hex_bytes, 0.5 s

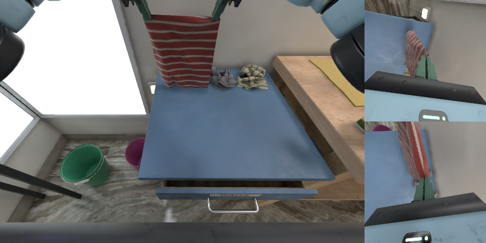R 106 140 532, -18 87 46, 0 -46 89, 2. L -110 140 533, 18 87 45, 0 -46 89, 2. Base. Head 0 52. Camera 570, 0 79 62, 100 0 0

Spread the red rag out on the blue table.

7EA5638967F57FC802F7A818556890800800800F41800800800800800
